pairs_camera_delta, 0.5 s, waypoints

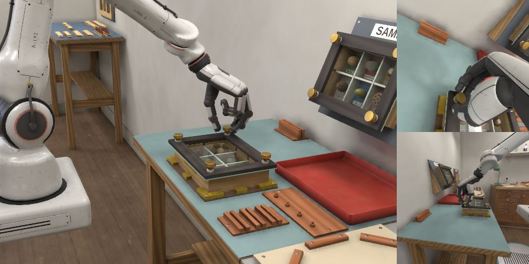R 80 -20 1441, -1 95 32, 100 0 4, 27, tips 21 42 177, 34 91 178, 9 91 178, -14 57 94, -30 55 84. Base. Camera 555, 1 -94 -33

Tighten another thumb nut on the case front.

position x=+0 y=+0 z=+1 rotation rx=-0.1 ry=+14.5 rz=+5.1 grip=-23 thumb thumb_x=+1 thumb_y=+12 thumb_z=-2 index index_x=-1 index_y=-6 index_z=-1 middle middle_x=-1 middle_y=-7 middle_z=-2 ring ring_x=+0 ring_y=+1 ring_z=-3 little little_x=+1 little_y=+1 little_z=-2 | base forward=+0 left=+0 turn_left=+0.0
